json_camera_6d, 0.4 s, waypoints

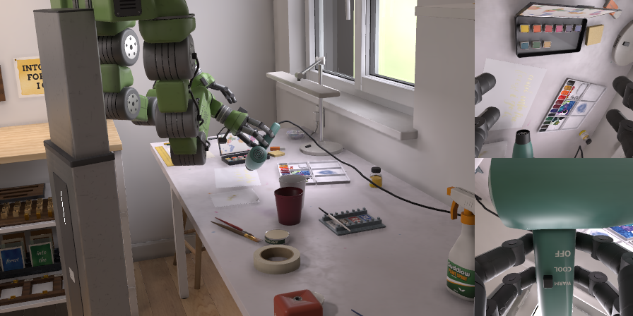R 95 -53 1983, 84 54 -1, -16 26 95, 29, tips 18 -22 146, 18 23 146, -18 23 146, -18 -22 146. L -69 -179 2252, 55 81 21, 76 -59 27, 109, tips 19 63 147, 18 -62 147, -18 -63 146, -18 63 147. Base. Camera 649, -5 -96 -27
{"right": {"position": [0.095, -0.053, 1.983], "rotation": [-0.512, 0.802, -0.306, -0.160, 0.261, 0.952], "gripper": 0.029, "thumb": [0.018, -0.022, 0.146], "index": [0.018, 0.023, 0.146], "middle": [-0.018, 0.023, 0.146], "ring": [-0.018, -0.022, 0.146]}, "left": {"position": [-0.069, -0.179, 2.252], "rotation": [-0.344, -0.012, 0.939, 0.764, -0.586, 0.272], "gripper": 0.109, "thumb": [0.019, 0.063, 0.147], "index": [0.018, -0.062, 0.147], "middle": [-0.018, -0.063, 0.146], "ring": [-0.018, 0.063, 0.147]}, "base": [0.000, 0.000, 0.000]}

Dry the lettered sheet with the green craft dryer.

{"right": {"position": [0.094, -0.056, 1.988], "rotation": [-0.511, 0.802, -0.308, -0.163, 0.262, 0.951], "gripper": 0.014, "thumb": [0.018, 0.011, 0.131], "index": [0.018, -0.024, 0.117], "middle": [-0.018, -0.024, 0.115], "ring": [-0.018, 0.023, 0.118]}, "left": {"position": [-0.069, -0.179, 2.252], "rotation": [-0.344, -0.012, 0.939, 0.764, -0.586, 0.272], "gripper": 0.109, "thumb": [0.019, 0.063, 0.146], "index": [0.018, -0.063, 0.147], "middle": [-0.018, -0.063, 0.146], "ring": [-0.018, 0.063, 0.147]}, "base": [0.000, 0.000, 0.000]}
